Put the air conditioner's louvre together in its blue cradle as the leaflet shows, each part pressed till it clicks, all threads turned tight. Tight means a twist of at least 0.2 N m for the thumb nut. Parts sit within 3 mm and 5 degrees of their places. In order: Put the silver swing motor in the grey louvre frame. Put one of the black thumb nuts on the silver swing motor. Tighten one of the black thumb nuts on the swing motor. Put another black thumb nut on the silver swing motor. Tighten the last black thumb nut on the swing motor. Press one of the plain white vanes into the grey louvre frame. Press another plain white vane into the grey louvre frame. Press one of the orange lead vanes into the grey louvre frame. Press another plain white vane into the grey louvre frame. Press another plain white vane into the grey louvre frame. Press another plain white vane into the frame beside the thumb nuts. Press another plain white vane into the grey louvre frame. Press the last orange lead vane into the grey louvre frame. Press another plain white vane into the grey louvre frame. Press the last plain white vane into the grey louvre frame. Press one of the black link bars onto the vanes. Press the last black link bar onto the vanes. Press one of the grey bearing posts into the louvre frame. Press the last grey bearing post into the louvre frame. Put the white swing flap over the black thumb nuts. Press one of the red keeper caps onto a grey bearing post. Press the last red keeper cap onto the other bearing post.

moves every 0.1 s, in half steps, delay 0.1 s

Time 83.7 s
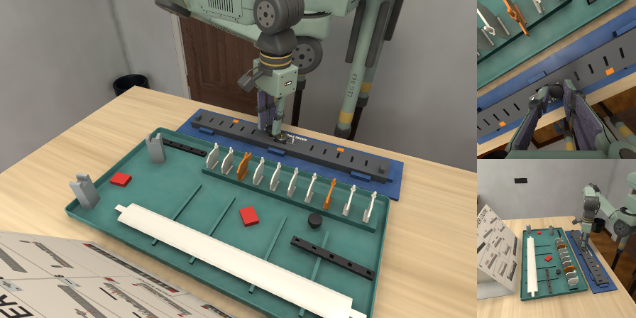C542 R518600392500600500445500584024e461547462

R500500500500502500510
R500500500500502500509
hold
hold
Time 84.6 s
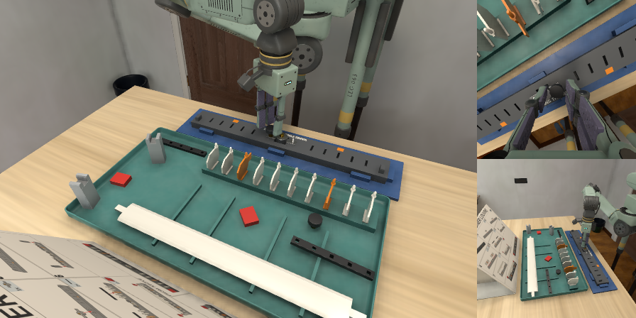C542 R518598392500600500444500583033e461546461

R513460448500420500503e492526413
R517470434500400500500
R518478431500394500500e502530402
R517484430500390500500e514508415
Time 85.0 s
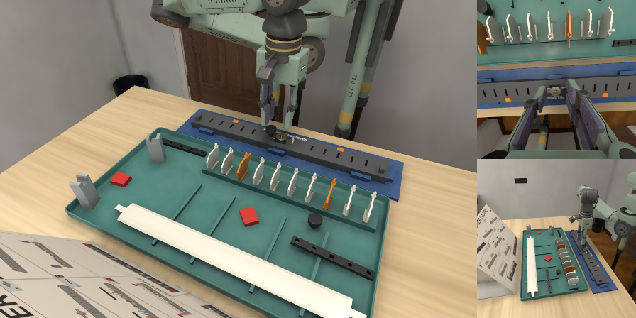C542 R521588380500600500405500532036e461551440

R517490430500392500500e519498429
R517494430498390501500e522492436
R517498430498390501500e523498438
R517500430498390501500e523498442
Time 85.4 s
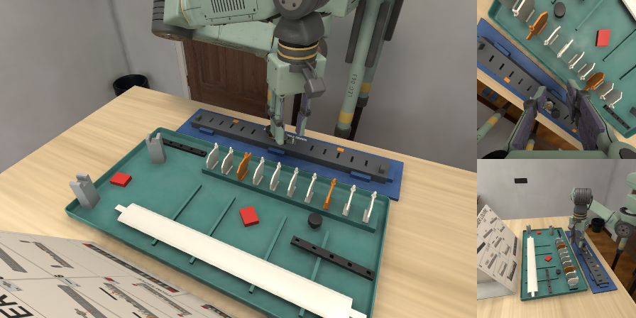C542 R524586367501600501407501464036e464551429

R517504430498388501503e526504438
R517508430497390499500e525512441
R517512430499390498500e528506446
R517516430500390500500e529512444
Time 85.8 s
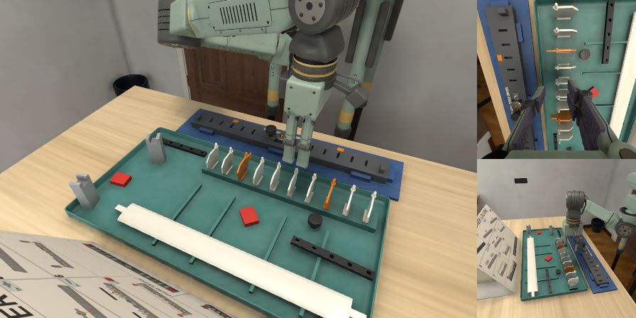C542 R529587350501600501471501404039e471552412

R518518431498392501500e531502452
R516526432497394499500e529512453
R513532441497406499500e525520457
R510540456497428499500e516516471
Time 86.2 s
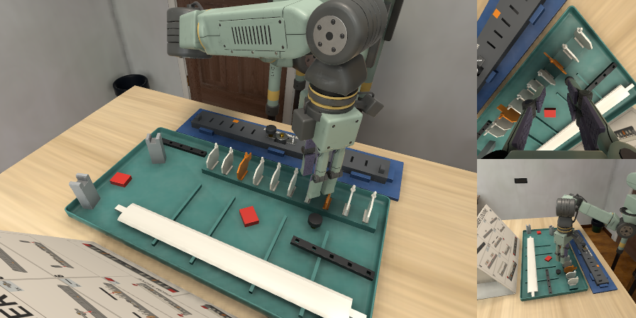C542 R532591336500600501545501411039e477555402

R505544472498456501500e508502489
R502544487498478501500e501504497
R500540496e494514501
R500528500e493512504
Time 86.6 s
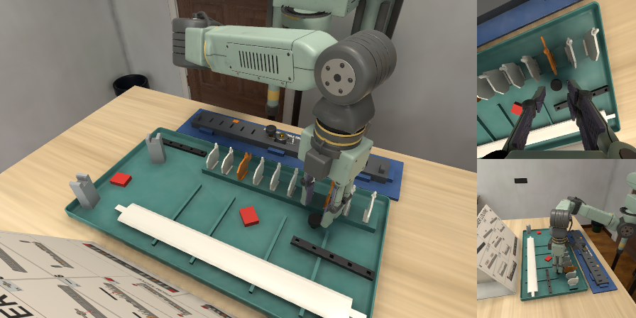C542 R533600331500600501569501427039e478557400

hold
hold
hold
hold
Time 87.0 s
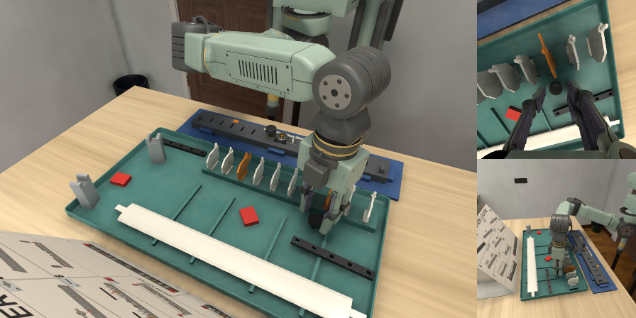C542 R533603331500600500568500427039e478557400

R498510501
R499518503500500500483
R499516503
R500506500
hold
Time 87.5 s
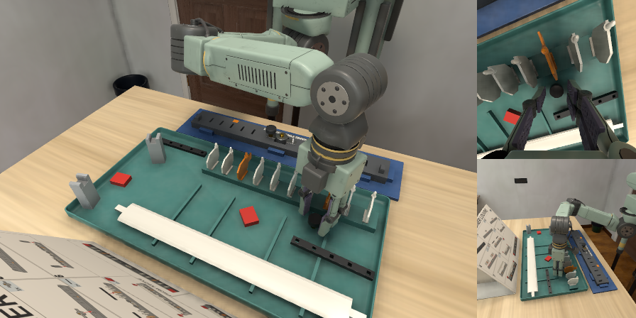C542 R533605331500600500568500427036e477558401

hold
hold
hold
hold
R500472500500500500495
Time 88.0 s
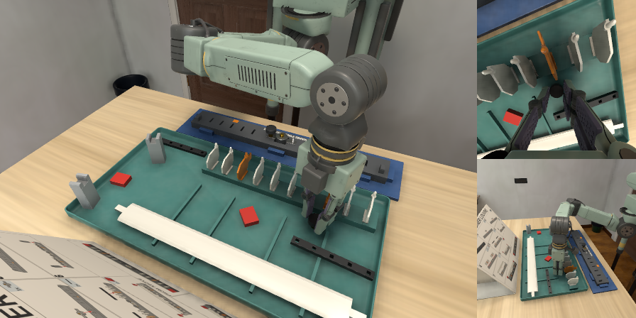C542 R533605331500600500568500427024e477558401

R499442503
R500422516500490500500
R499422532500476500500
R497436563500454500500
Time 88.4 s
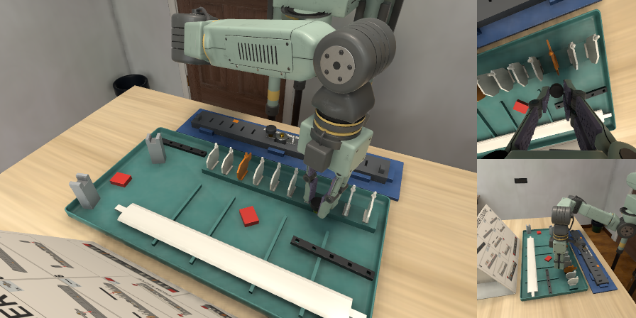C542 R533591334500600500574500433024e478552403

R495456589500434500500
R494476608500420500500e458494566
R493492617503412501500e457494576
R495506621503410501500e459494584
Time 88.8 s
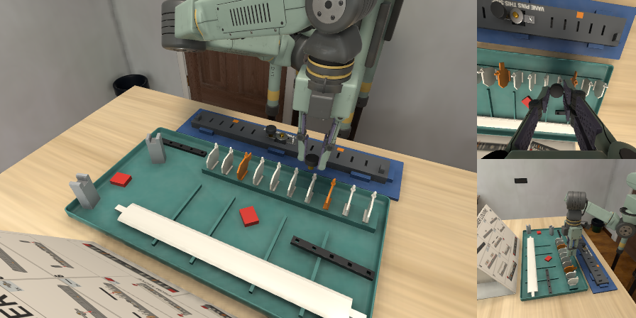C542 R532585356500600498598500481024e470551416

R495518621504410500500e458512579
R495524614504416500500e464516576
R495530605502422499500e467532565
R498530576502442499500
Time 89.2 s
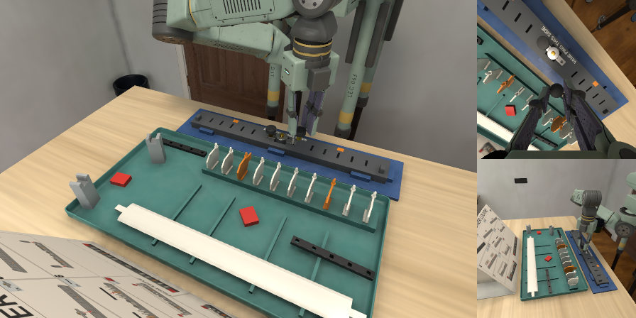C542 R531589379500600499591501541024e462554432

R499530548502464499500
R499528523504482500500
R500524509
hold
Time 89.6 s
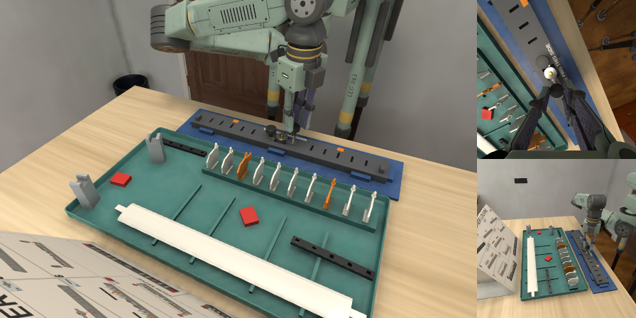C542 R530595386500600500583500556024e459560435

hold
R500500500
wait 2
R499502498
R499506498498502501500
R500510500
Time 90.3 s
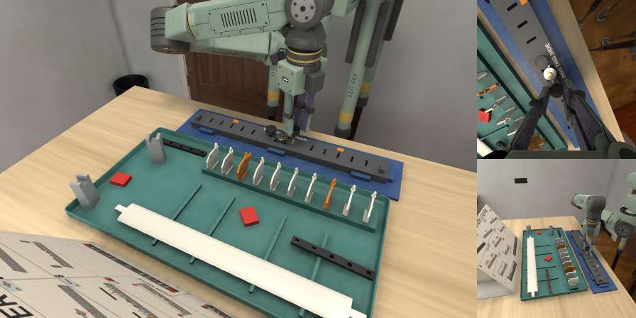C542 R530596386500600500583500556024e459561435

R500512500
R500512500
R500512500
R500508500
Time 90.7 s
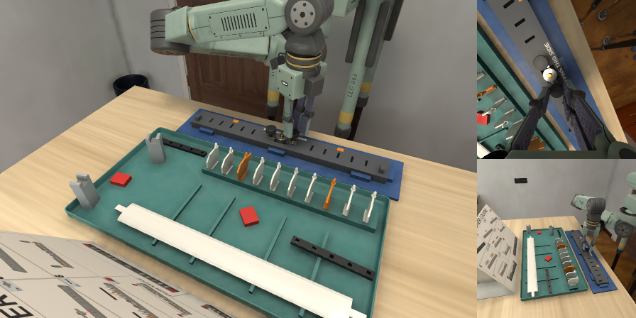C542 R530598386500600500583500556024e459562435

R500504500
hold
hold
R500502500500546500500
R500502500500594500500e507444535
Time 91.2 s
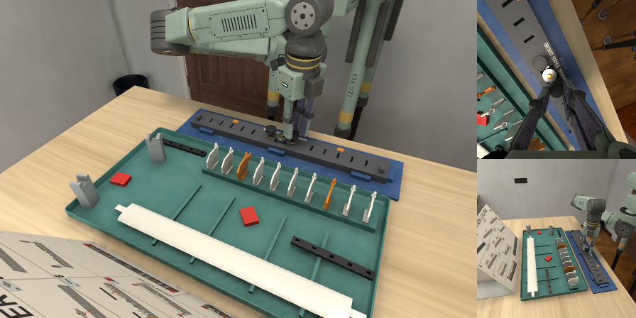C542 R531599386500600499585501553024e459561436

R500502500499618498500
R500502500499618498500e517428545
R500502500501616497500e513452529
R500502500499618498500e505486509
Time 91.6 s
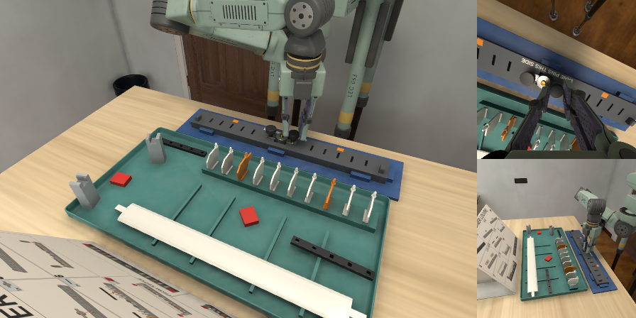C542 R531599386500600499596500474024e462547444

R500502500499620498500e502496504
R500502500499620498500e501500502
R499502498499618498500e497508499
R499502498499618498500e497508499
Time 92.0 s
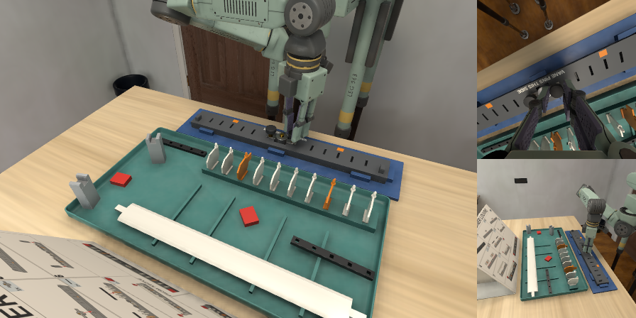C542 R531599386499600500542500409024e462547444

R499502498499618498500e497506499
R499502498499616498500e500498504
R499502498500618500500e499500503
R499502498498616501500e498508496
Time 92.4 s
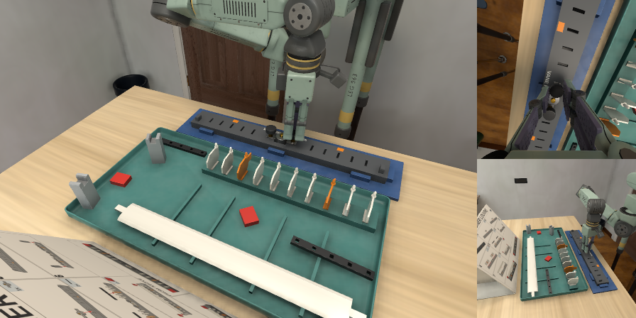C542 R531599386500600500460500408024e462546444

R499502498498620501500e499504498
R499502498500618500500e500498500
R499502498500620500500e499498503
R499502498498616501500e498502501
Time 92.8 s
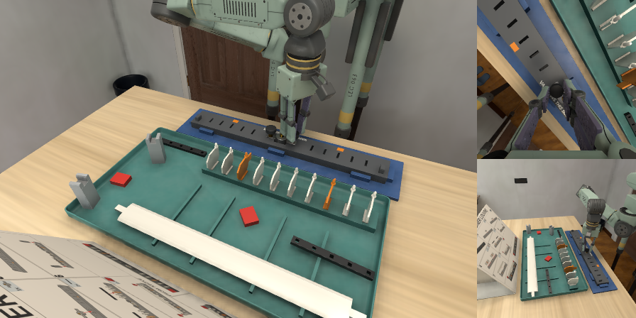C542 R531599386500600500404500471024e462547444

R499502498500620500500e496508497
R499502498500620500500e498500501
R500502500500620500500e501496502
R500502500498616501500e498502501
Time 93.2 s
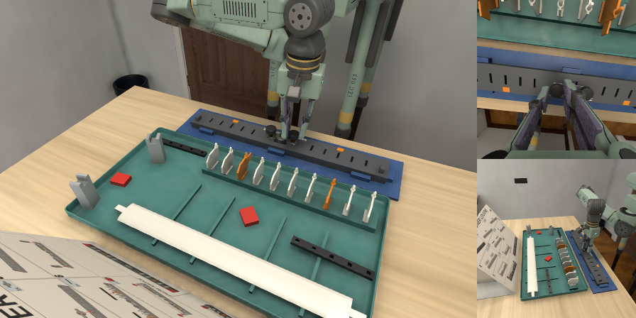C542 R531599386500600500410500545024e462547444

R499502498500618500500e497504499
R499502498499618498500e500498504
R500502500499616498500e502492508
R500502500500610500500e509474516
